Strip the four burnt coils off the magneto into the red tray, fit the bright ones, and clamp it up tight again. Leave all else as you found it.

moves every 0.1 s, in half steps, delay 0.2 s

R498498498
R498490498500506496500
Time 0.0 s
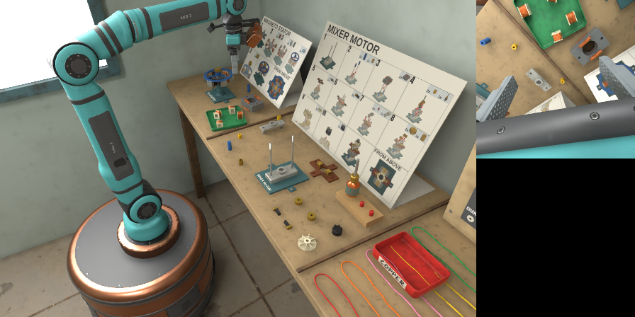C539 R489641565500600500503500600110

R498480500500518492500
R500460500498538482500
R500442498493556472500
R502426496489574464500
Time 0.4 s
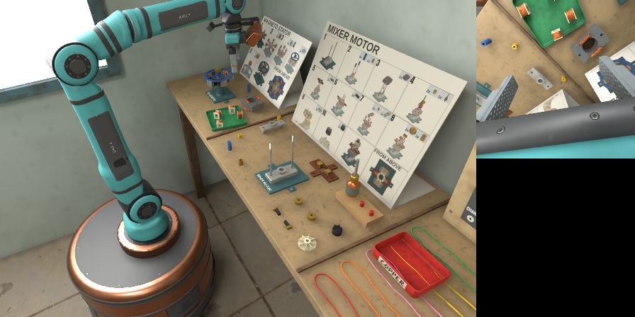C539 R489639565503600500509500600110

R500414496483584460500
R500410494479588461500
R498412492475586465500
R496426492475574473500
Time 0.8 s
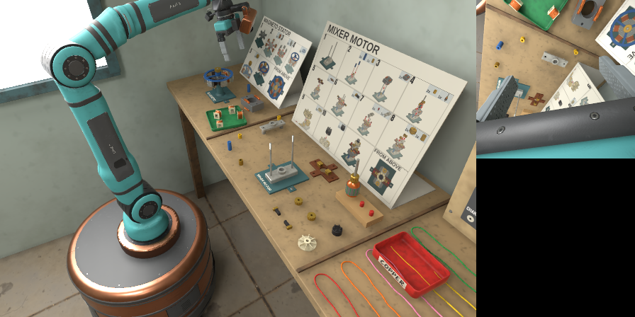C539 R489627564520597488550501587110

R496442494480556481500
R496464496486536488500
R496480496
hold
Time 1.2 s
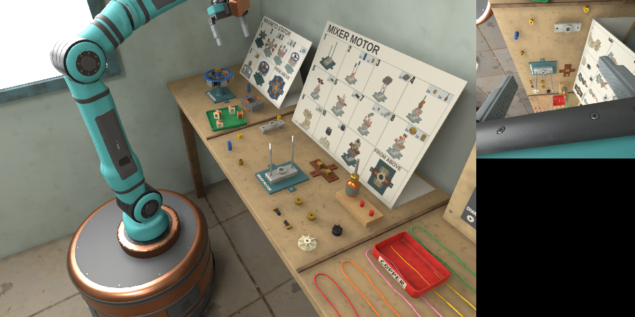C539 R489615563526590466581499559110

hold
hold
hold
hold
hold
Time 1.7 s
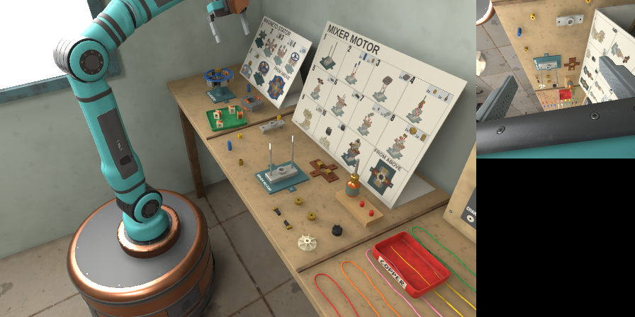C539 R489613563525589462584500555110

R496498496
hold
R496496496
hold
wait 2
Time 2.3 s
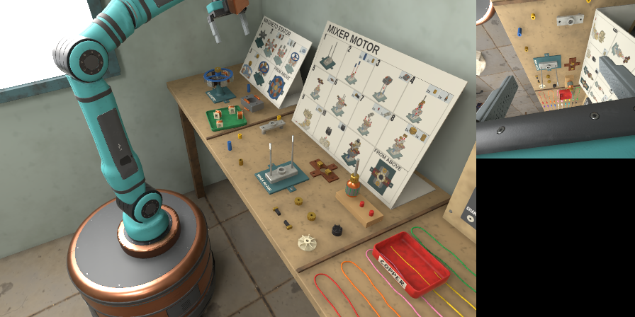C539 R489613563525589462584500555110

R490512514502506502460
R481528534506510506460
R468556567514518510460
R458574591520526511462
R451586609528530513500
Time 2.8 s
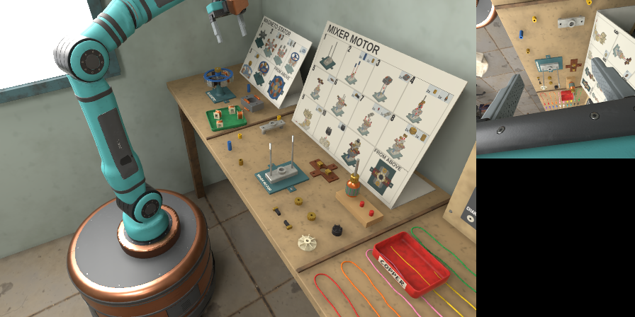C539 R488615565523590463585500553080

R447590615532532513500
R447592619536532513500
R447592619538534513500
R449590621536534511500
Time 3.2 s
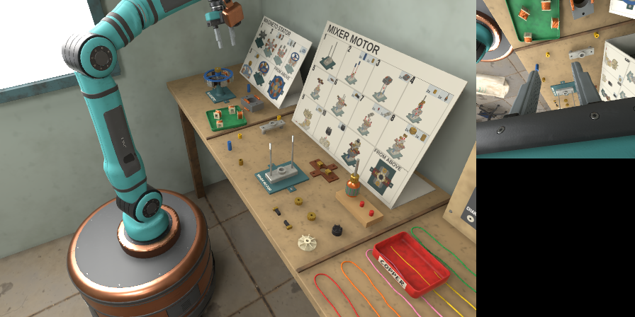C539 R480629582512596473592500539042

R449590617532532509500
R453586611526530505500
R457578601520528503500
R466560579512524502500
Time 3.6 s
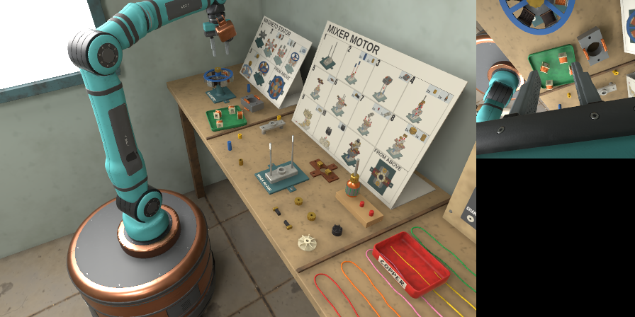C539 R472645603502600491598500520042

R475542555506516500500
R487522528
R492506510502504500500
hold
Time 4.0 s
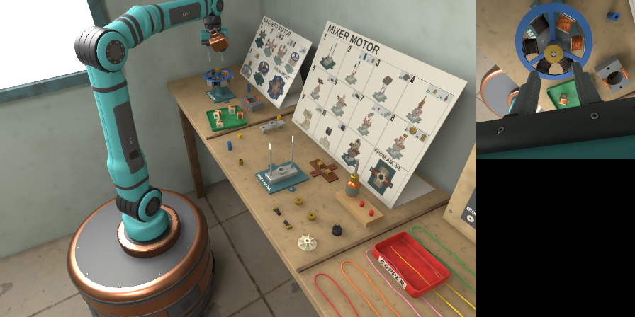C539 R466657618500600499600500505042

hold
hold
R502520500
R504542500
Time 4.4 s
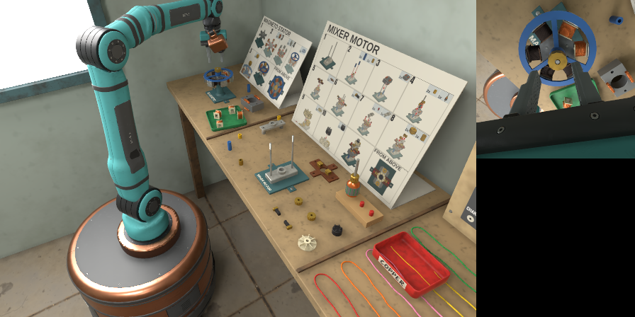C539 R465658619500600500600500504042

R504560500
R502556498
R498538498
R498520498
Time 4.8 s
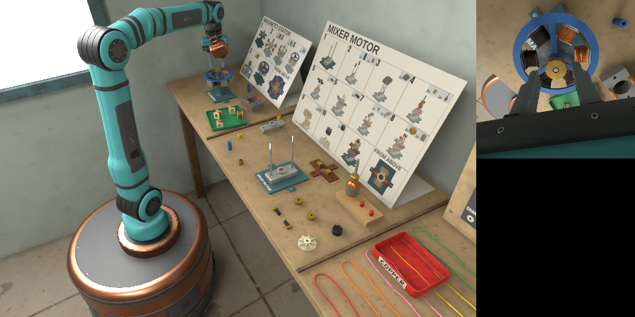C539 R466665620500600500600500504042

hold
hold
hold
R498496498500500500460
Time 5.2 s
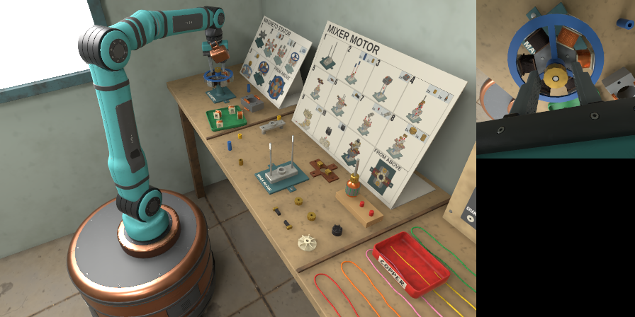C539 R466669620500600500600500504042

R498496498500500500460
R498498498500500500470
hold
hold
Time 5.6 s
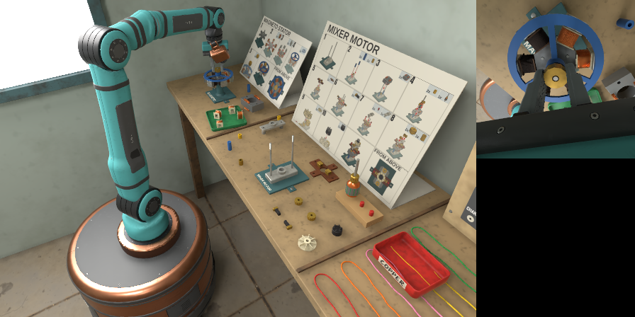C539 R466669620500600500600500504027

hold
R498498498500468500500
R498498498500434500500
R498496498500396500500
R498496498500376500500
R498496498500364500500
R498496498502360500500
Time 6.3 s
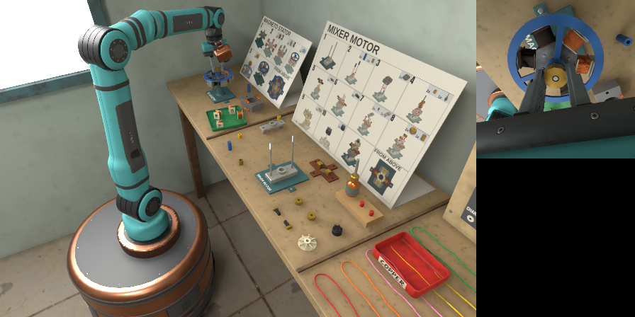C539 R466669620500600500594500534027

R498496498502360500500
R498496498500360500500
R498496498500360500500
R498496498500360500500
